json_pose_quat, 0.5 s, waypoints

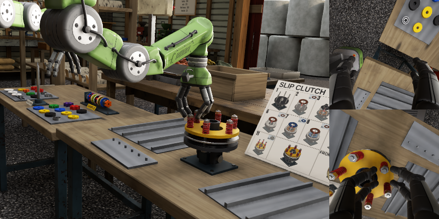R 527 -278 989, -1 0 -100, -8 100 0, 28, tips 18 -23 146, 18 22 147, -18 22 147, -18 -22 147. L 622 416 1036, 1 0 -100, 100 9 1, 126, tips 19 74 147, 18 -74 147, -18 -74 146, -18 74 147. Base. Camera -482 -799 1250, 83 52 -22, 54 -84 6
{"right": {"position": [0.527, -0.278, 0.989], "rotation": [0.003, 0.039, -0.999, -0.001], "gripper": 0.028, "thumb": [0.018, -0.023, 0.146], "index": [0.018, 0.022, 0.147], "middle": [-0.018, 0.022, 0.147], "ring": [-0.018, -0.022, 0.147]}, "left": {"position": [0.622, 0.416, 1.036], "rotation": [0.002, 0.675, 0.738, 0.002], "gripper": 0.126, "thumb": [0.019, 0.074, 0.147], "index": [0.018, -0.074, 0.147], "middle": [-0.018, -0.074, 0.146], "ring": [-0.018, 0.074, 0.147]}, "base": [0.000, 0.000, 0.000]}

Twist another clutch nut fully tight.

{"right": {"position": [0.527, -0.277, 0.989], "rotation": [0.001, 0.077, -0.997, 0.001], "gripper": 0.022, "thumb": [0.018, -0.018, 0.146], "index": [0.018, 0.017, 0.147], "middle": [-0.018, 0.018, 0.147], "ring": [-0.018, -0.018, 0.147]}, "left": {"thumb": [0.018, 0.073, 0.148], "index": [0.018, -0.073, 0.147], "middle": [-0.018, -0.075, 0.146], "ring": [-0.018, 0.075, 0.146]}}
